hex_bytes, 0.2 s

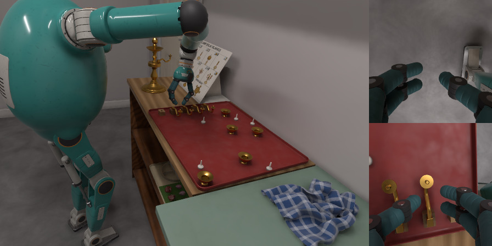R 12 404 939, -10 97 -23, -92 -17 -35, 24, tips 0 -21 145, 12 20 146, -12 20 146. L -602 887 1285, 1 100 1, 70 0 -71, 20, tips 0 19 146, 12 -18 147, -12 -18 147. Base. Camera 1314, 4 48 88, 100 -8 0

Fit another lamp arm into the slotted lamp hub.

80B80680A80E81D7DBD02800800800800800800800800800800800800800800800D6C800800800800800800800800800800800800
